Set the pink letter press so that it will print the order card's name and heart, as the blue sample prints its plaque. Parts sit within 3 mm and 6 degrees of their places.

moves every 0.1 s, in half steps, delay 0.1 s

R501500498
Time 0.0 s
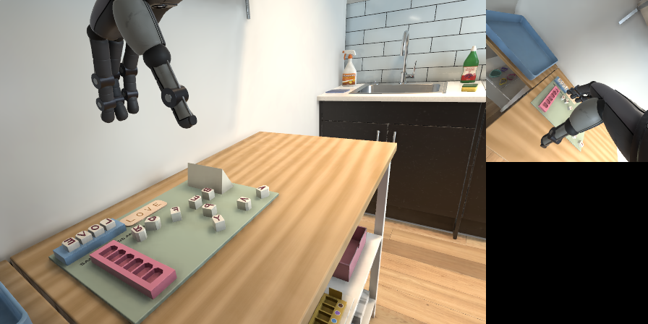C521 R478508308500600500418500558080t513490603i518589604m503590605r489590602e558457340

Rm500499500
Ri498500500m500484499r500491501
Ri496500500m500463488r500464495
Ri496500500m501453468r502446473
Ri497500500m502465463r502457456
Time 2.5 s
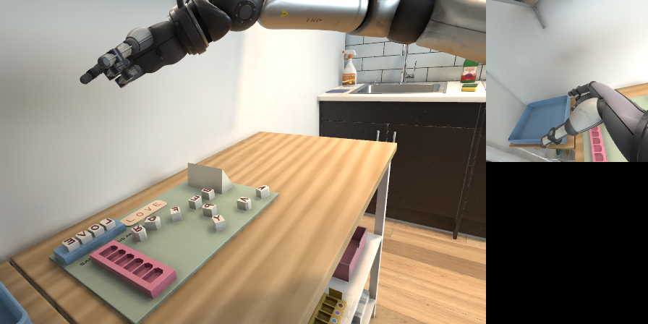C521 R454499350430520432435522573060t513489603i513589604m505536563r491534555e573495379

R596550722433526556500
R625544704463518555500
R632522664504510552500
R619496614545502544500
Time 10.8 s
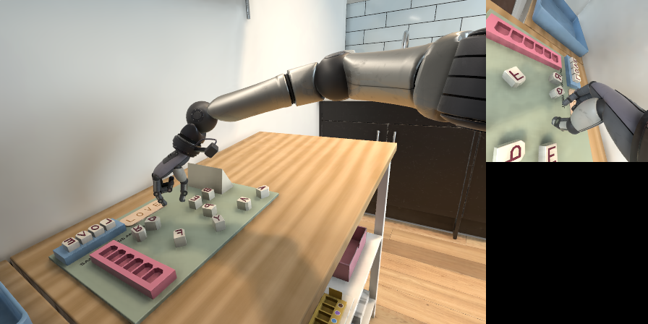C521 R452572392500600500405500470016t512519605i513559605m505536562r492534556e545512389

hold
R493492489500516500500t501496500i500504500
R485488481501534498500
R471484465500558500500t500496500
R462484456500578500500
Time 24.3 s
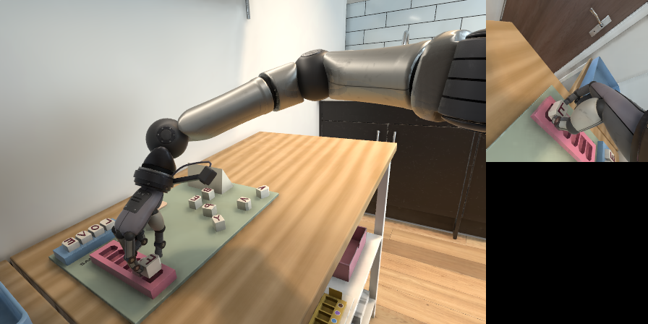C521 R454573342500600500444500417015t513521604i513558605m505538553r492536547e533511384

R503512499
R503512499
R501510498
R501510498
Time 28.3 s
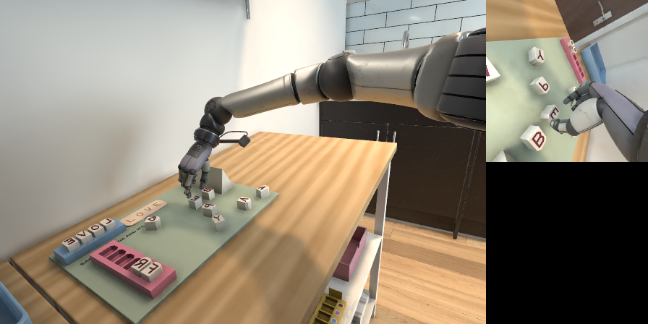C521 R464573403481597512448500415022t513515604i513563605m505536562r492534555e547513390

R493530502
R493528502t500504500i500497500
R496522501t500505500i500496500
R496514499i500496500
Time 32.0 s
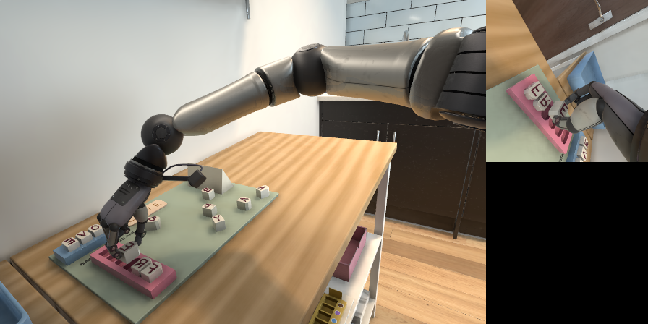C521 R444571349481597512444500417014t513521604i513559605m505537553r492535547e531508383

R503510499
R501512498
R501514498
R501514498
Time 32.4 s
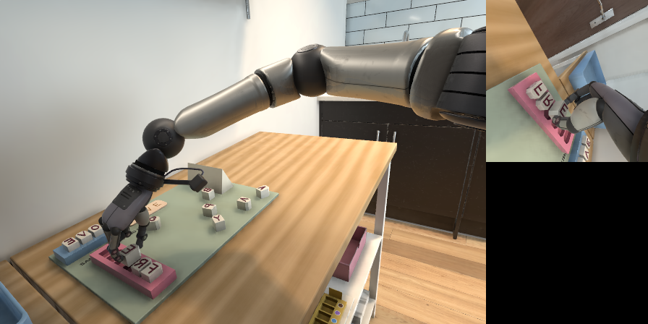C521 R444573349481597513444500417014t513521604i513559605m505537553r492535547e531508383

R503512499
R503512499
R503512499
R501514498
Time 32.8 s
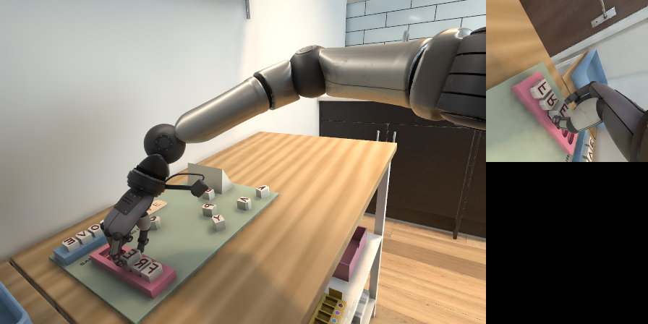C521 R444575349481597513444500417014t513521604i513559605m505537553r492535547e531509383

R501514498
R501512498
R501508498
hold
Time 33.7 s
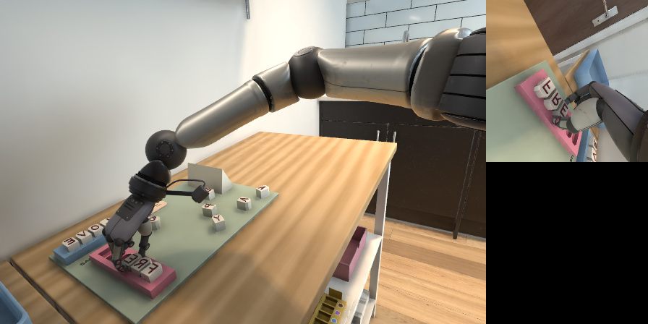C521 R444577349481597513444500417015t512521604i513559605m505537553r492535547e530509382

R501484498t500497500i500503500
R501472498t500497500i500504500
R504466501500498500500
R518468514499486497500t500497500i500501500m500499503r500499503
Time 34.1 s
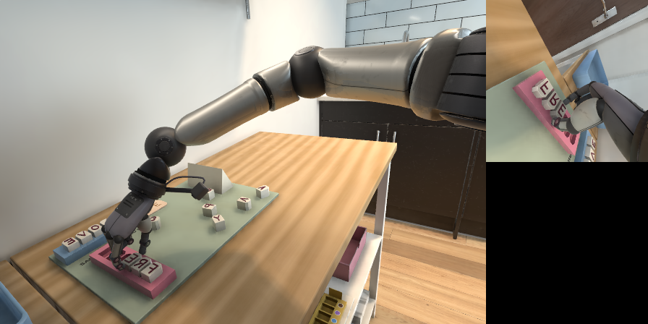C521 R444575349481597513444500417020t513518605i513563605m505537553r492535547e531508383

R536472531497470495500m500500505r500499504
R564482556495448488500m500500505r500499505
R585484576495428484500m500500505r500499505
R605488591493412481500m500500504r500500504
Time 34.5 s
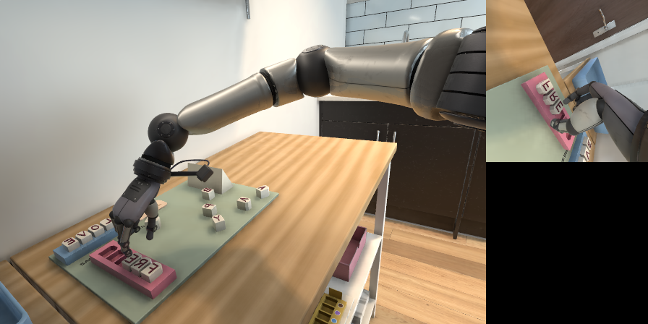C521 R450571355483598508460501408022t512516605i513563605m505537558r492534551e536510385

R612490595494404479500m500500503r500500503
R612494595497406478500
R603498586500414479500m500500501
R582502571504430482500
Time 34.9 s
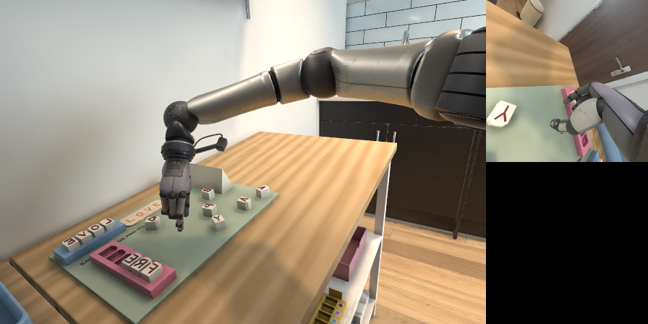C521 R468570370492600499511500401022t512515605i513563605m505537562r492534555e537510386

R561508551504446487500
R538512531503468490500
R518514514504484495500
R507512504
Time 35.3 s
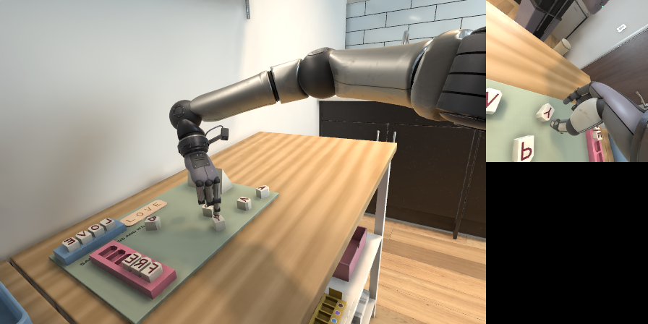C521 R478571379499600499539499408022t512515605i513563605m505537562r492534555e536510386

hold
hold
R501500496500500500500
hold
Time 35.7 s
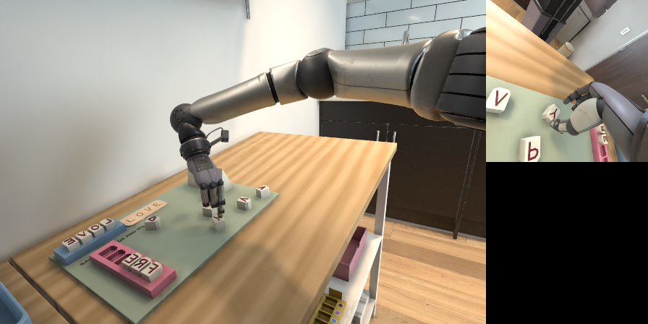C521 R479573379500600500540500408022t512515605i513563605m505537562r492534555e536510386

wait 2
R501510498
R501522498
R501530498
R501530498t500505500i500496500
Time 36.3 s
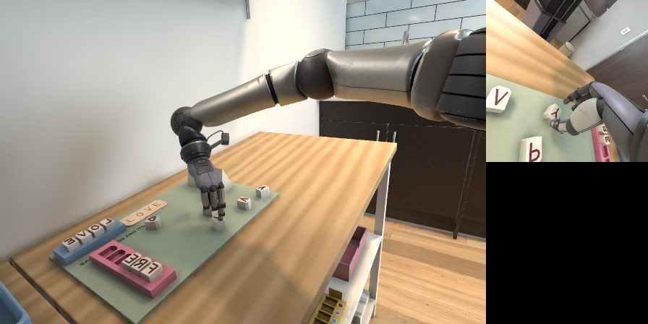C521 R479575379500600500540500408022t512515605i513563605m505537562r492534555e535511385

R501524498i500495500
R501518498t500505500i500495500
Rt500502500
Rt500505499i500495499
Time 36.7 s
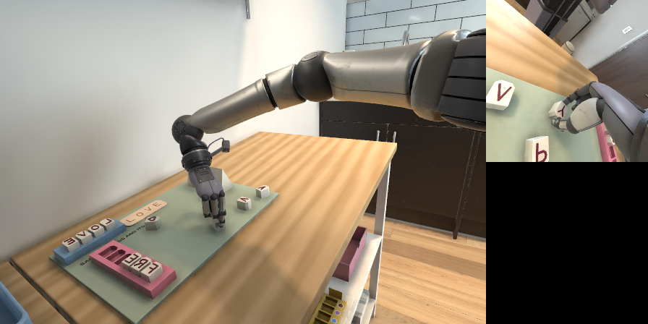C521 R479579379500600500540500408016t513519605i513560606m505537562r492534555e534511385

Rt501510497i501490497m500500497r500500498
Rt501514496i502486496
Rr500500497
Rt501514497m500500497
R501492498r500500498
R501482498m500500497r500500498
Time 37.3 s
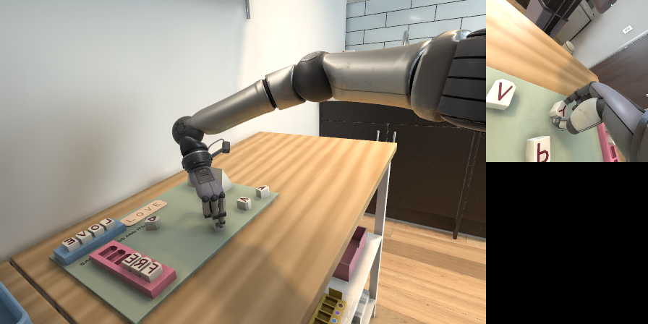C521 R479579379500600500540500408014t513521604i513558605m506537558r492534552e534511385

R501468498e511502506
R503456499m500500498r500500498
R494454492500506500500
R480460483500516500500m500500498r500501498
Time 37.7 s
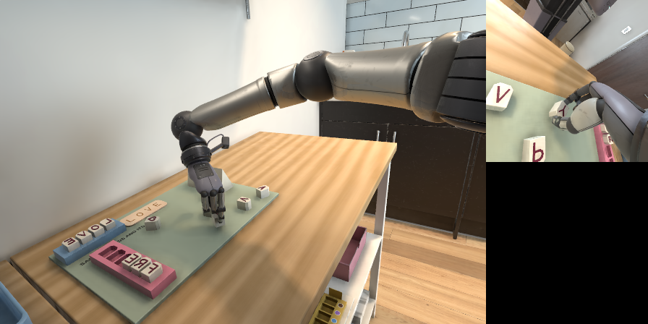C521 R479574379500600500540500408014t513521604i513558605m506537555r492534550e536511386

R455474469500532500500
R433482453500548500500
R413488443500560500500m500501499r500501499
R400490432500570500500
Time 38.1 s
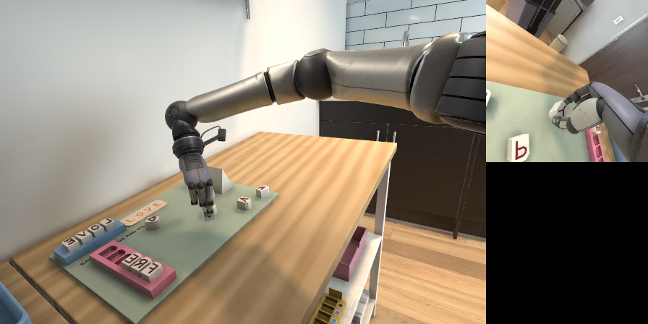C521 R471570374500600500522500403014t513521604i513558605m506537554r492535548e533510384

R393490428500576500500
R392486425500578500500e461496477
R395488428499576502500
R401492435499572502500
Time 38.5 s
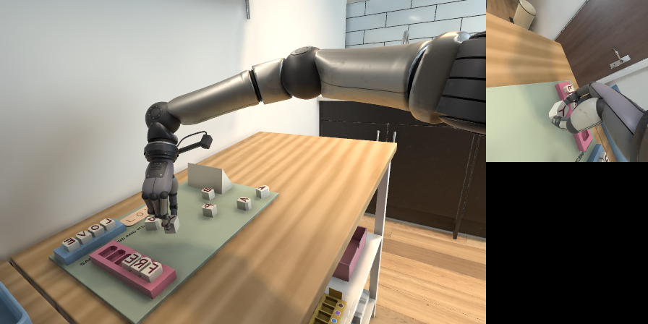C521 R453568362501600500480500402015t513521604i513558605m506538553r492536548e526509380

R417498444499562502500
R434504456499548502500
R457508469499532502500
R478512482
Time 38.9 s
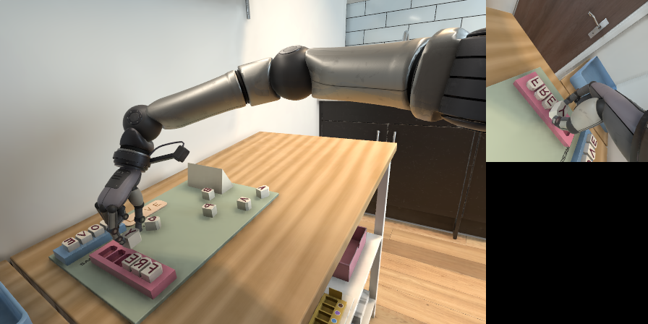C521 R440568354500600500449500414015t513521604i513558605m506538553r492536548e521508376

R492510493
R499508497
hold
hold
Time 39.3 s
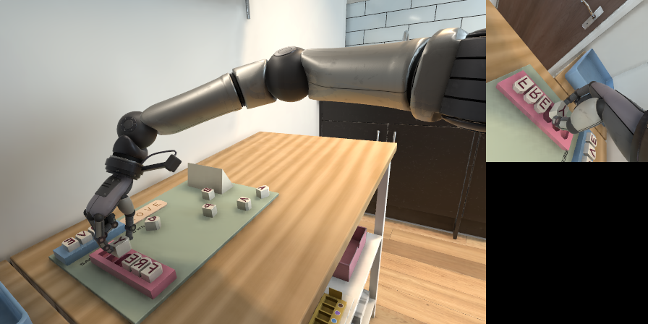C521 R438570353500600500445500417015t513521604i513558605m506538553r492536548e520508375

hold
R503500499
R503504499
R503508499500502500500
R501510498
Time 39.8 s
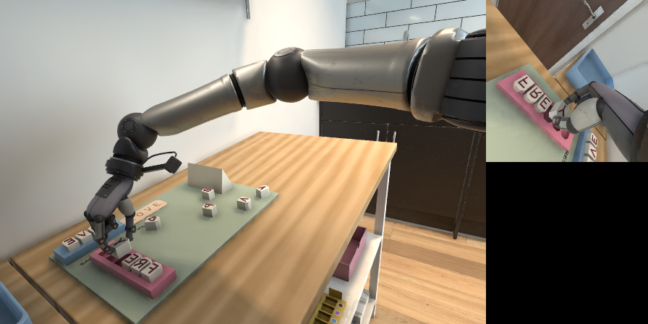C521 R438571353500600500445500417015t513521604i513558605m506538553r492536548e520509375

R501512498
R501512498
R503512499
R503512499
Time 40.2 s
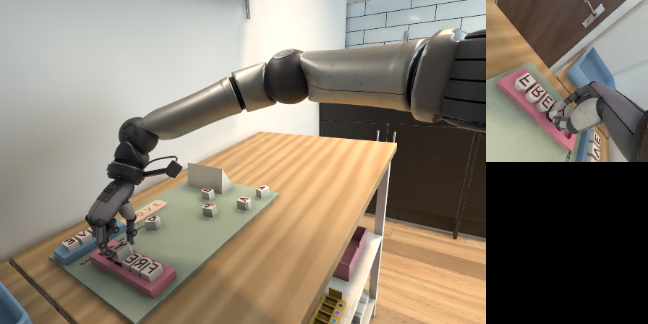C521 R438573353500600500444500417015t513521604i513558605m506538553r492536548e519510375

R503512499
R501512498
R501512498
R501512498
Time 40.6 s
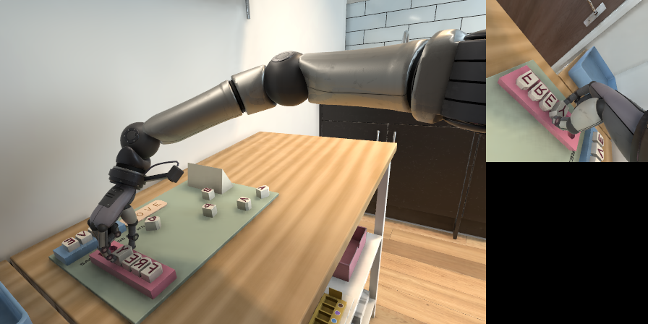C521 R438576353500600500444500417015t513521604i513558605m506538553r492536548e519510374

R503510499
R503508499
hold
hold
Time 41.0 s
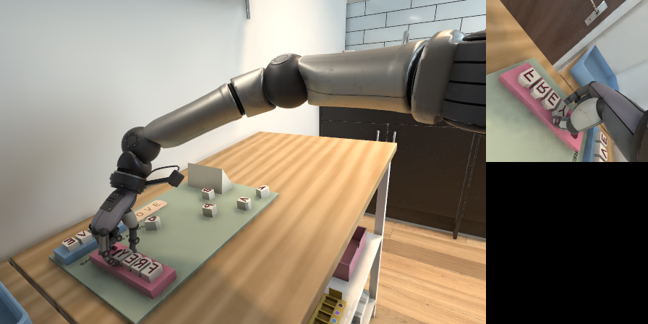C521 R438577353500600500444499417014t513521604i513558605m506538553r492536548e519511374

hold
R503498499t501507499i501493499
R503496499t501500500i500499500
R503490499t500499500i500501500
R503484497t500497500i500503500
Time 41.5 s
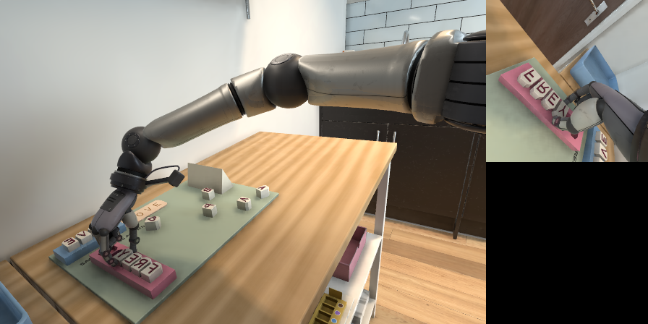C521 R438577353500600500444500417017t513519605i513560605m506538553r492536548e519511374

R501474496t500497500i500503500
R504466499
R518466514502502501500t500497500m500499503r500499503
R538472531502506501500i500501500m500500505r500499504
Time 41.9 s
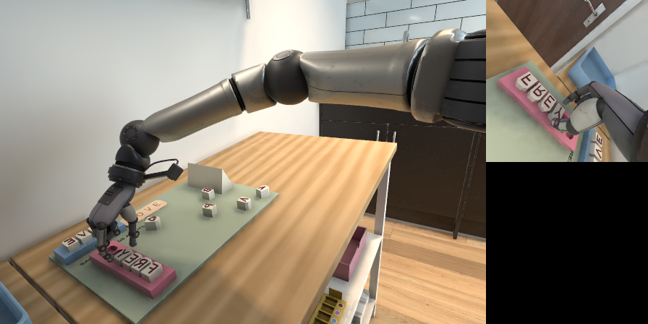C521 R438573353500600500444500417021t513516604i513562605m506538554r492535548e520509375

R566478555500510500500m500500505r500498505
R589482575500514500500i500501500m500500505r500499504
R609486592500518500500m500499504r500499504
R621490600500518500500m500499503
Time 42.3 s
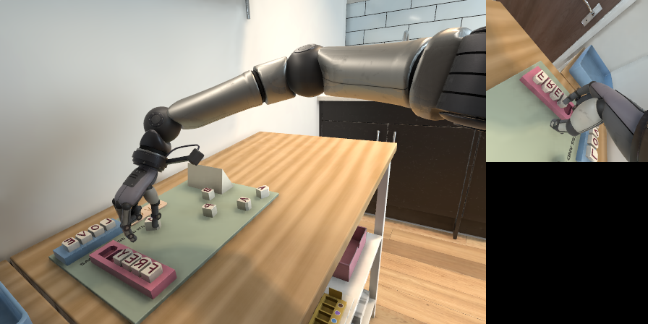C521 R451570364499600500438500421022t512515604i513563605m506537560r492534554e535509385

R626492604500520500500
R628494604498520499500m500500501e638548534
R628496606501520498500
R627498608501520498500
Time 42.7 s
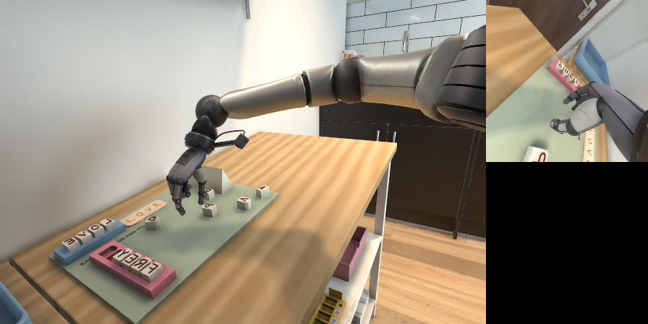C521 R472569382499600500430499429022t512515604i513563605m506536562r492533555e559517392

R627498608501520498500
R626500606501520498500
R617504599501518498500
R606506589500516500500
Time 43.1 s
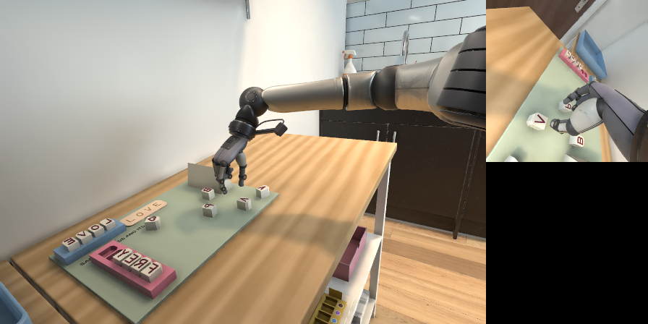C521 R492569399500600500422500437022t512515604i513563605m506537562r492533555e578522391

R585508569500512500500
R563512552500510500500
R537514529
R517514514
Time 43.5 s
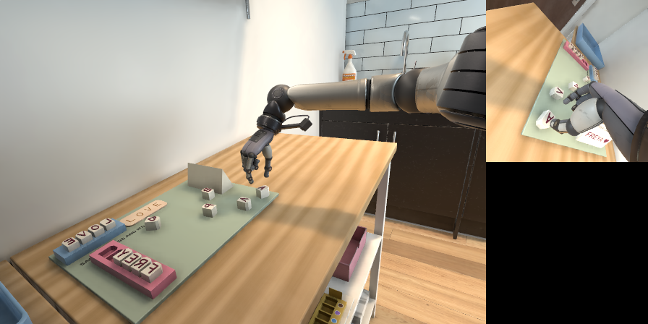C521 R505571410499600500418499442022t512515604i513563605m506537562r492533555e586523389

R503512503
hold
hold
R499500497
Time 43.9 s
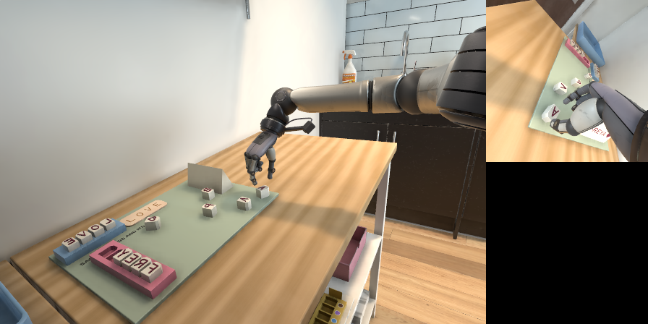C521 R505573410500600500418500443022t512515604i513563605m506537562r492533555e586524388

hold
hold
hold
hold
R497500497
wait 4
R499510497500504500500
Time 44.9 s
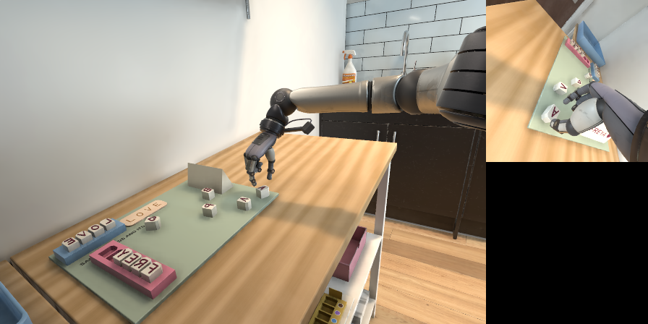C521 R505573410500600500418500443022t512515604i513563605m506537562r492533555e586524389

R499520497500508500500
R499530497
R501530498t500504500i500496500
R501524498t500505500i500495500
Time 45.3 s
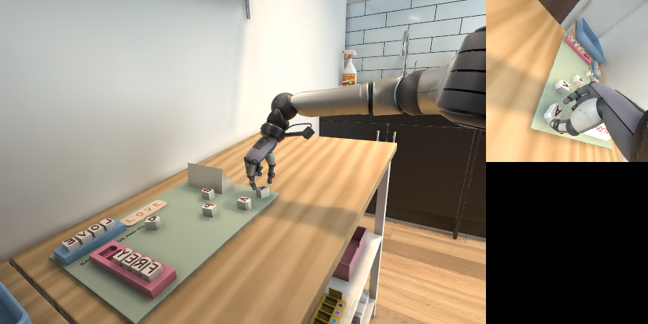C521 R505577410500600500416499445021t513516604i513563605m506537562r492533555e586524388

R499516497t500505500i500495500
R499508497t500504500i500495500
R499504497t500501500i500498500
Rt501507498i501493498m500500499r500501499
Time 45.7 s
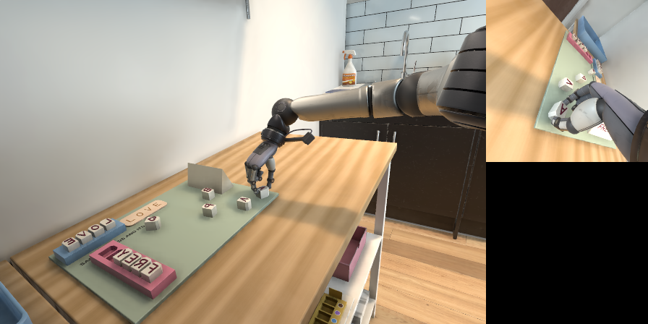C521 R505579410499600500416499446016t513519605i513559606m506537562r492533555e586525388

Rt501512497i502488497m500500497r500500497
Rt501514496i502487496
Rt501514497i502486497m500500497r500500498
R499492497m500500497r500500498
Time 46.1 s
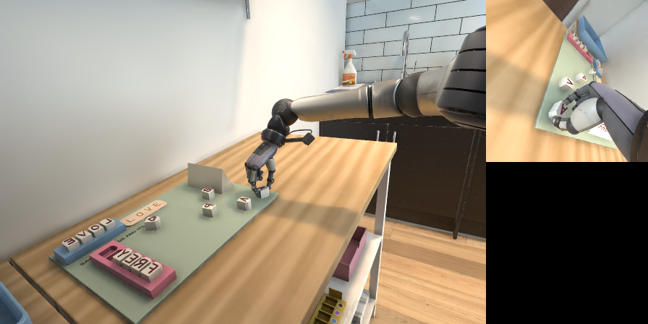C521 R505579410499600500416499446014t513520604i513558605m506537559r492534552e586525388

R501482498r500500498
R501468498m500500497r500500498e503502499
R501456498
R490454491m500500498r500500498
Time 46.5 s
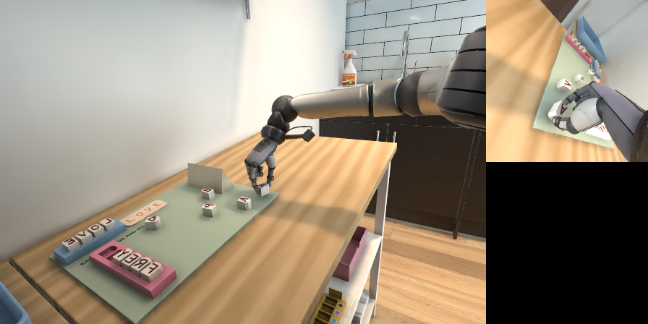C521 R505575410499600500416499446014t513520604i514558606m506537556r492534550e586525388

R475464479501496498500i501487496m500500498
R452476461501492498500
R426484443500488500500m500501498r500501499
R406488428500484500500
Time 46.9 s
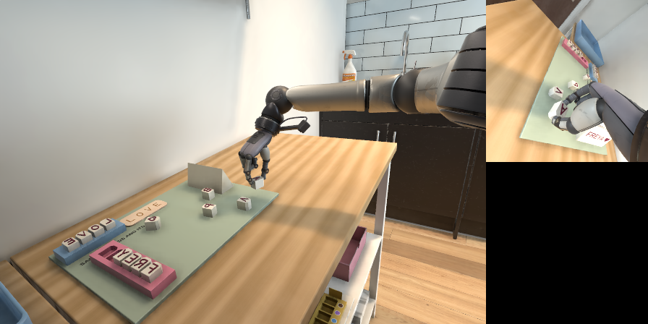C521 R499570406500600500418500443014t513520604i513557605m506537553r492534549e583523390

R392490417500482500500
R385492413500482500500r500501499
R382494409500482500500
R382496409499482502500
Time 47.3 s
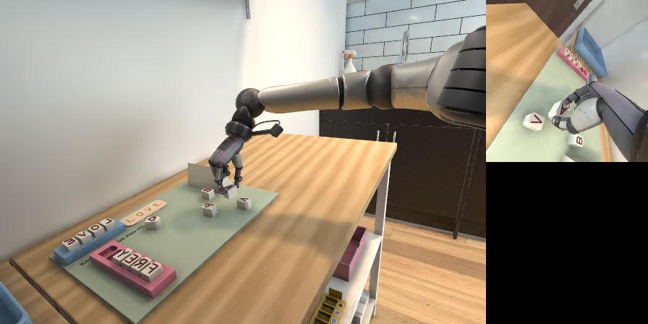C521 R480569392500600500424500435015t513520604i513557605m506538553r492535548e567519392

R382498409500480500500
R382496409500480500500
R382494409502480501500
R383492408501482503500
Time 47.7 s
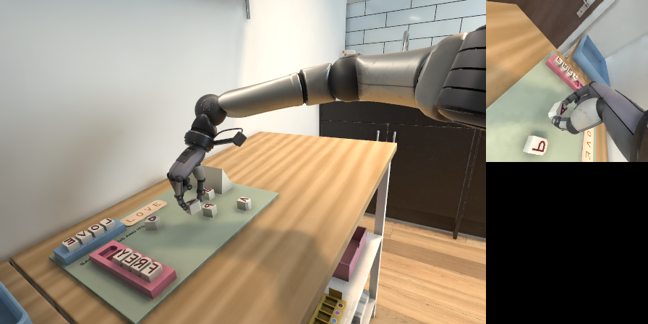C521 R461569378501600500432500426015t513520604i513557605m506538553r492535547e546512390

R384492410501482503500
R390492412499482502500
R396494418499482502500
R411498429499484502500
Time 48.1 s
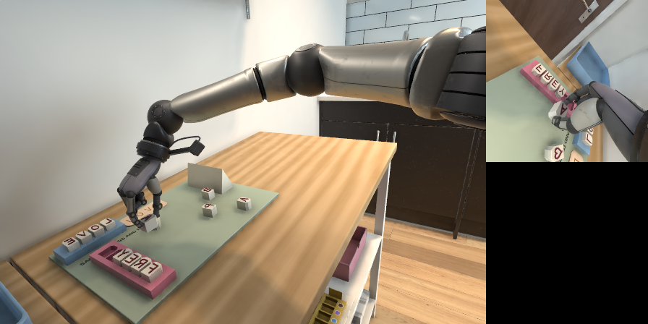C521 R442568364500600500440500420015t513520604i513557605m506538553r492535547e525507379

R432504444500488500500
R455508462
R478510478
R492510491
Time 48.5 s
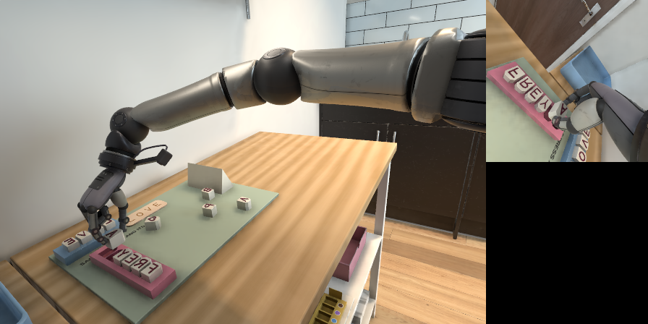C521 R432569356501600500445500417015t513520604i513557605m506538553r492535547e514509369

R501508498501500503500
hold
hold
hold
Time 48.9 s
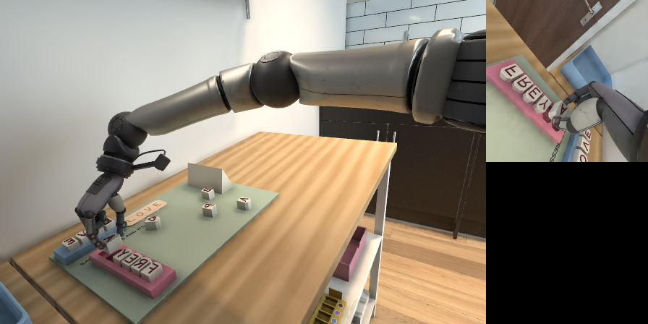C521 R432570356500600500445500417015t513520604i513557605m506538553r492535547e514509369

hold
hold
Rt502514496r500501499
R504498499
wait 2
